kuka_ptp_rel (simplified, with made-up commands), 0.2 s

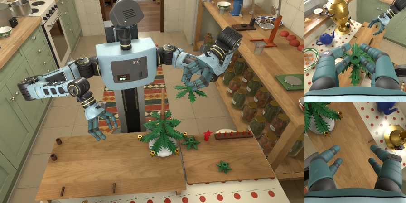R joints 87 70 -68 129 85 -72 99, 469 -172 249, 49 33 -80, 73 -66 18, 68, tips 19 -42 131, 19 42 131, -19 43 131, -19 -42 131. L joints 84 38 -25 83 102 -101 69, 513 170 466, 26 -77 -58, -95 -32 0, 18, tips 19 17 131, 19 -17 131, -19 -18 131, -19 18 131. Torso joints 599. Base. Camera 1089 -117 948, -72 18 -67, 26 97 -2

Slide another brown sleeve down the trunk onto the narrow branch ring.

R: PTP_REL {A1 -1.18, A2 4.44, A3 0.25, A4 -1.58, A5 2.49, A6 -0.51, A7 -6.94}
R: GRIP(68.7)
L: PTP_REL {A1 2.62, A2 -3.66, A3 -1.78, A4 3.94, A5 -1.16, A6 1.90, A7 7.34}
L: GRIP(17.6)
L: SET_ring({ring_x 0.0, ring_y -1.0, ring_z 0.0})
